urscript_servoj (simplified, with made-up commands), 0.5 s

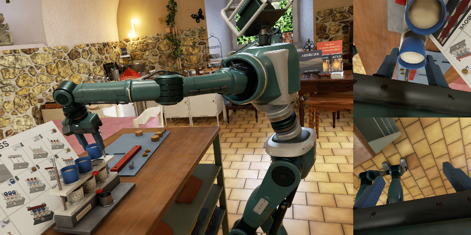R joints -28 116 18 125 102 -67 43, 350 -329 982, 0 0 -100, 0 -100 0, 110. L joints 111 75 -109 48 -67 98 -100, 421 611 1046, 9 -33 -94, 96 26 1, 50. Torso joints 412. Base. Camera -354 1191 1341, 57 -79 -25, -82 -55 -13
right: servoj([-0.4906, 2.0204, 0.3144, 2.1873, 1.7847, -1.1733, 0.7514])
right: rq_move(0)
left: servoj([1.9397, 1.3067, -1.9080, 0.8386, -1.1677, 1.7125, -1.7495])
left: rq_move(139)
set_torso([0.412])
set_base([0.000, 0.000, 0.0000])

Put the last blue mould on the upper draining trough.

right: servoj([-0.4904, 2.0193, 0.3138, 2.1871, 1.7844, -1.1736, 0.7509])
left: servoj([1.9025, 1.3127, -1.9096, 0.8478, -1.1524, 1.6754, -1.7571])
left: rq_move(157)
set_base([0.000, 0.000, -0.0002])
